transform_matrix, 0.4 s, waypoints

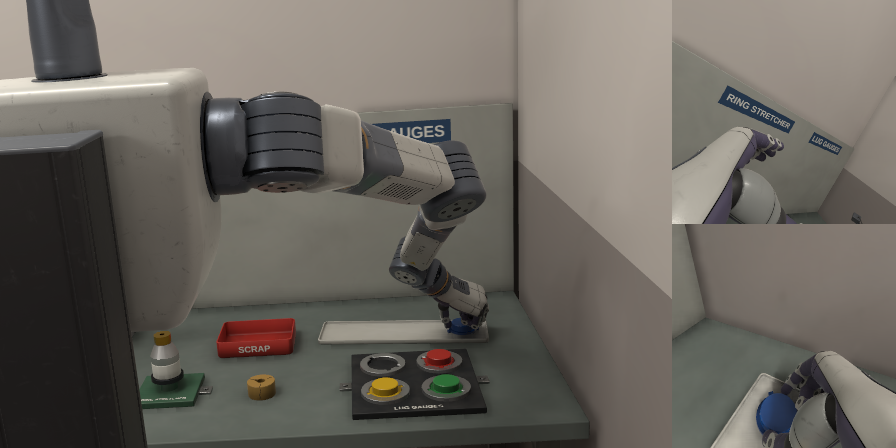R 653 -510 27, 44 -1 -90, -1 -100 1, 29, tips 15 15 124, 15 75 125, 6 43 71, -10 40 63, -21 40 57. L 617 67 346, 5 -98 -20, -94 3 -34, 96, tips 15 12 123, 21 -106 124, 4 -106 125, -13 -107 122, -28 -104 102. Base. Camera -833 -310 654, 96 3 -26, 1 -100 -6
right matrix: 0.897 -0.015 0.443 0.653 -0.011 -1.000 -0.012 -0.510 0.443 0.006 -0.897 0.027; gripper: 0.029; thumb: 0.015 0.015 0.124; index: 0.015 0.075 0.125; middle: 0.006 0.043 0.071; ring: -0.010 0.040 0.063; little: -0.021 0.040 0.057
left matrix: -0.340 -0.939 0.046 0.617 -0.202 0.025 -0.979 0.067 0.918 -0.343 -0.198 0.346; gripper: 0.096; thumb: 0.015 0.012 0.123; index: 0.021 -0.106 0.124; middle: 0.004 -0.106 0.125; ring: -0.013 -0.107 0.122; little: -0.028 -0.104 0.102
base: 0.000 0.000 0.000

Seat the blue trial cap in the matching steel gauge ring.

right matrix: 0.836 -0.356 0.418 0.618 -0.315 -0.934 -0.166 -0.471 0.449 0.007 -0.893 0.063; gripper: 0.014; thumb: 0.015 0.022 0.124; index: 0.015 0.069 0.124; middle: 0.006 0.043 0.068; ring: -0.010 0.041 0.061; little: -0.021 0.040 0.055
left matrix: -0.341 -0.939 0.046 0.617 -0.201 0.025 -0.979 0.067 0.918 -0.343 -0.198 0.346
